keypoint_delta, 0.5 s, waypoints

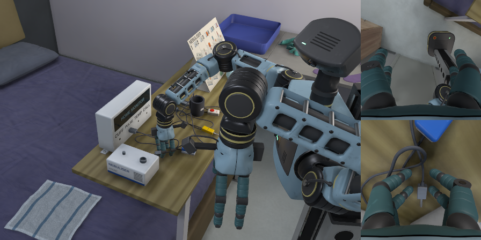R -25 916 1064, 2 100 2, 34 1 -94, 30, tips 18 -23 132, 19 23 131, -19 23 131, -19 -23 131. L 110 495 458, 0 100 0, 6 0 100, 112, tips 19 66 131, 19 -66 131, -19 -66 131, -19 66 131. Base. Camera 932, 2 58 81, 100 -4 0

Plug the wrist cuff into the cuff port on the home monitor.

R504501501502500491496500508t500504499i500495500m500494500r500505500 L500500500 B500500500
